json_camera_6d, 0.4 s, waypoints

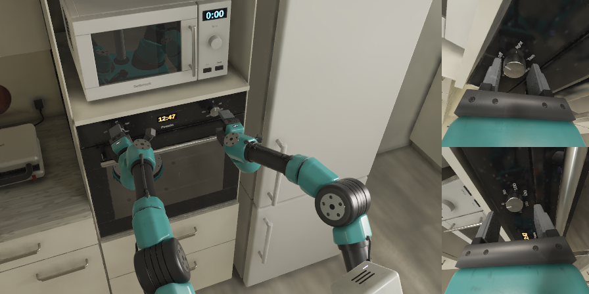R 8 -86 1550, -39 -63 67, -13 76 63, 64. L -329 -39 1474, -39 -62 67, 38 56 74, 50. Camera 2201, 4 -75 -66
{"right": {"position": [0.008, -0.086, 1.550], "rotation": [0.913, -0.155, 0.377, -0.133, 0.762, 0.634], "gripper": 0.064}, "left": {"position": [-0.329, -0.039, 1.474], "rotation": [0.838, -0.545, -0.014, 0.377, 0.560, 0.738], "gripper": 0.050}}

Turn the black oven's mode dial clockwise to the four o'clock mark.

{"right": {"position": [0.008, -0.086, 1.550], "rotation": [0.913, -0.155, 0.377, -0.133, 0.761, 0.635], "gripper": 0.064}, "left": {"position": [-0.333, -0.049, 1.482], "rotation": [0.839, -0.543, -0.015, 0.376, 0.561, 0.738], "gripper": 0.047}}
